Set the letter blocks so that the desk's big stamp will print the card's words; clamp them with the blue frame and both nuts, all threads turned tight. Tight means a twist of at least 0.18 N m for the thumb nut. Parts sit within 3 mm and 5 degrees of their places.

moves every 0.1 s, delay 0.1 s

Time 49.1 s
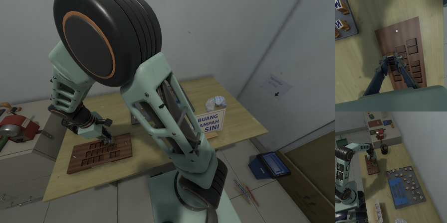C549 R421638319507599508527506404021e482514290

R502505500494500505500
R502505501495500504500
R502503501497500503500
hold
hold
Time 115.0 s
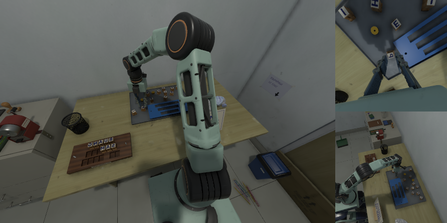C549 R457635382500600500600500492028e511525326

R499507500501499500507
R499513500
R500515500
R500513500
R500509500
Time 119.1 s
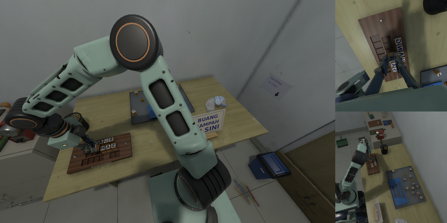C549 R409630305506599509472493596021e484524313

R500508501
R499515501
R499517501
R500513500
R500509500
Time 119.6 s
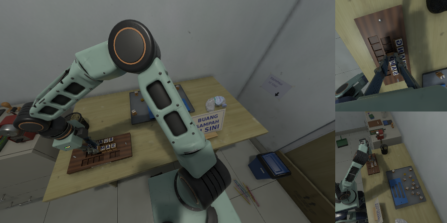C549 R408636306506599509472493596021e481527314

R500506499
R499504498
R498503496499500500500
R498504497496500501500
R500504501494500503500e510504512
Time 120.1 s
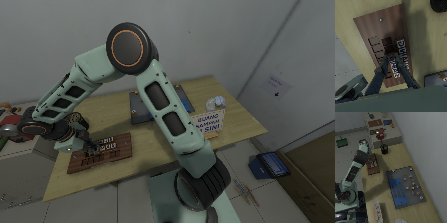C549 R408638305506600508472494596021e481528315

R501504502493500506500e515503515
R502504502494500505500
R501502502497500503500
hold
hold
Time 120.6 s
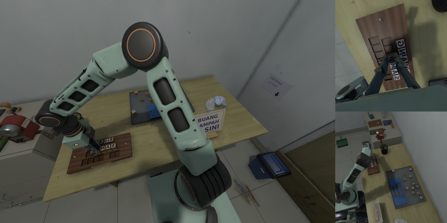C549 R409639306499600500473500596021e486528320

R500502501500500500510
R500502501500500500507
hold
hold
R500499500
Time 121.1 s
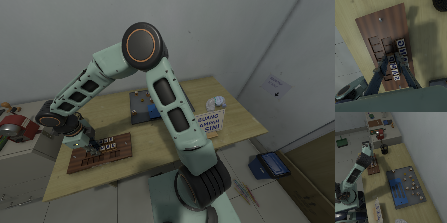C549 R409639306499600500472500596028e486529320

R500492500
R501486501
R506485508
R512488517
R522493530500499500500
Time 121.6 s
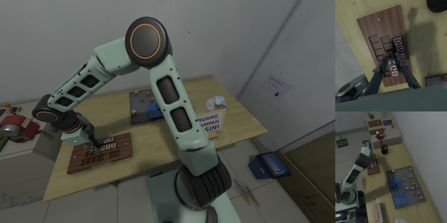C549 R411634310499600500472500596028e491526319

R531496541500498500500
R536499546e535498513
R536500547500499499500
R536500548500498499500
R536500548
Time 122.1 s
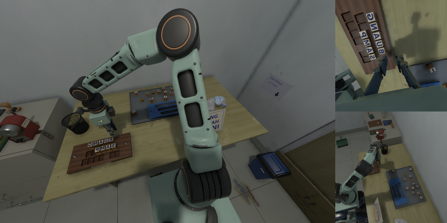C549 R430632333499600499469500595028e509524325

R536501547500498500500
R536501548e529506510
R536500548501498499500e528508510
R535500548501498499500
R535500547
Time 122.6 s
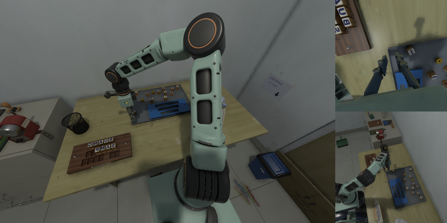C549 R449633359499600499466500594028e525527330

R536500548500499500500
R537500548500498499500
R536500547501498499500
R535500547e517515510
R536500548501499500500
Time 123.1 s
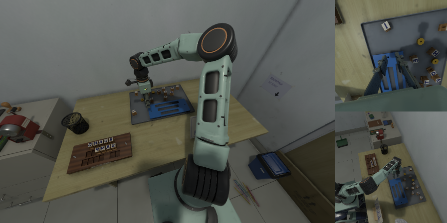C549 R469632385500600499464500593028e535534335

R536501548500498500500
R536500547
R536500547501498500500
R536501548
R535501548501498499500
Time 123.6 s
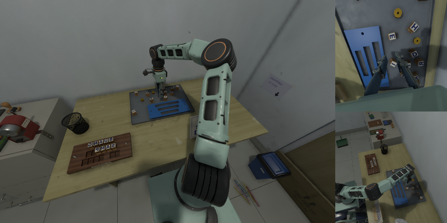C549 R489633411499600499461501592028e540545341

R535500548e495529517
R535500547501499499500
R533502545501499500500
R524505535
R516508523501499499500
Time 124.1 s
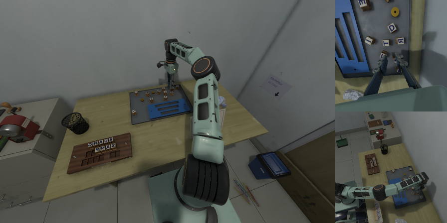C549 R507634433499600498459501591028e533562350

R507506512
hold
hold
R500499500
hold
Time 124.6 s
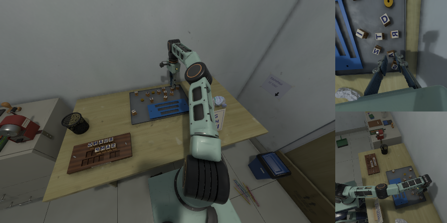C549 R509636436500600499458501591028e531566352

R500500500
R499504500500500500507
R499509500
R500513500
R500514500501500500500
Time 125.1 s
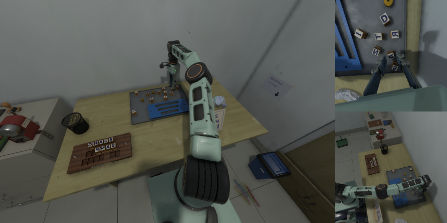C549 R509639436501600499458501591035e531567352

R500511500
R500507500
R500504500
hold
hold
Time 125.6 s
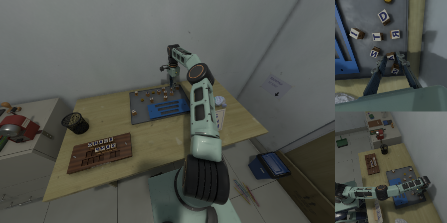C549 R509643436501600500458500591035e533567352

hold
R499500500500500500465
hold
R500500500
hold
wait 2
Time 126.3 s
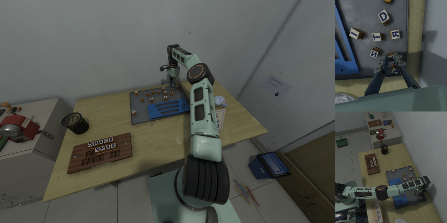C549 R509643436501600500458500591021e533567352

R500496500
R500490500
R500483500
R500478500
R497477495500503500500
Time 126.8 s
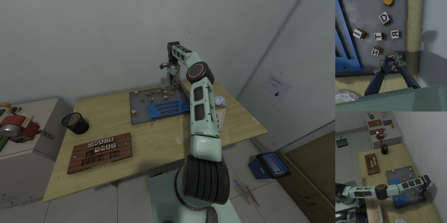C549 R509636436501600500458500591022e531565351

R491479488500508500500
R481485477500516500500e514474488
R470491464500526500500
R465496455501532500500
R463499451501534500500
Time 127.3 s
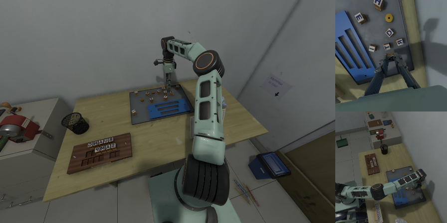C549 R497629422501600502493498600021e537548344

R462500450500535501500
R462500451500535501500e491470481
R461500450500535501500
R461500451501535501500
R461500451501535501500
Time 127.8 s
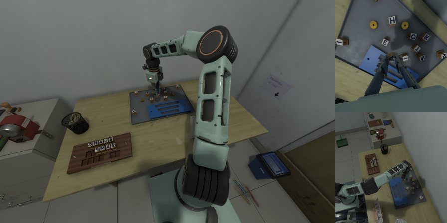C549 R476629395502600504555496584021e531530332

R462500452501534501500
R462500452501535501500e475481480
R461500451501535501500e474484480
R462500452501535501500e473485480
R461500451502535501500e472486479
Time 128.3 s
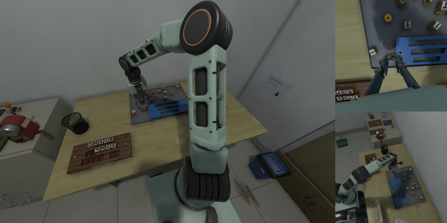C549 R455629369504600505594495534021e516519320

R461499451502535502500
R462500452502535502500
R462500452501535502500
R462500452502534502500
R461500451502535502500
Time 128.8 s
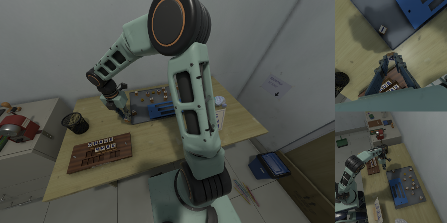C549 R434629343505600506595497470021e501515309

R461500451503535502500
R462500452503535502500
R462500451503535503500e472505485
R462500452502534503500
R462500453502534503500
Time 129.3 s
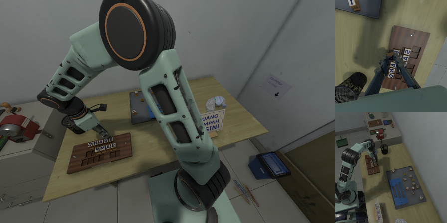C549 R413629317507599508558503419021e485516300

R468501459502529502500
R477502471502521502500
R487502484501513502500
R495501494
hold
